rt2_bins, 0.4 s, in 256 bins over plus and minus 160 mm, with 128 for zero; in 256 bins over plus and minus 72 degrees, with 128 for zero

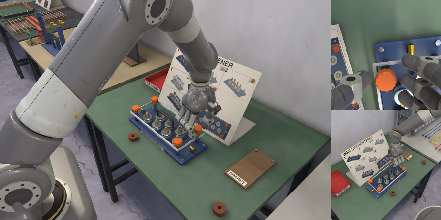R 601 176 94, 0 0 -100, -100 0 0, 40, tips 0 -33 176, 30 30 178, 0 30 178, -30 31 178. Base. Camera 161 -420 725, 37 71 -60, 88 -48 -4

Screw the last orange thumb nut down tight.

0 128 128 129 128 128 129 197 128 133 128 128 124 128 128 124 128 128 124 128 128 128 128
